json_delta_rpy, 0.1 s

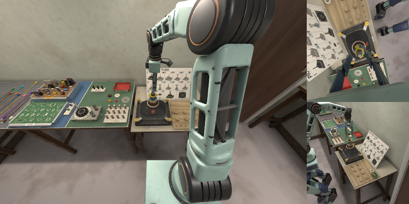R 524 126 317, 0 0 -100, -100 7 -1, 52. Base. Camera -2 135 752, 66 0 -75, 0 -100 0

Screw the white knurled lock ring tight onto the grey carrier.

{"arm": {"position": {"x": 6.2, "y": -18.9, "z": -3.4}, "rotation": {"roll": 0.0, "pitch": 0.0, "yaw": 1.0}}}
